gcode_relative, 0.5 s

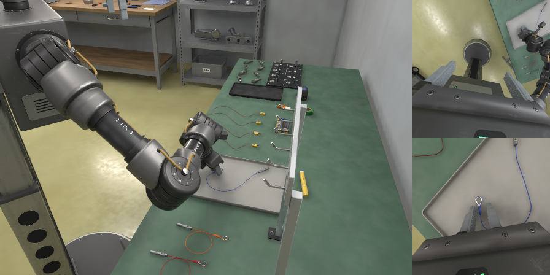R 494 -309 22, 45 6 -89, 12 -99 -1, 24. L 317 -7 530, 0 0 -100, 0 -100 0, 110. Camera 2 -1015 735, 45 70 -55, 84 -54 0

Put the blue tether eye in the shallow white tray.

T1 G91 G1 X-7.3 Y0.1 Z57.3 A0.3 B-6.3 C-0.1 S45.0
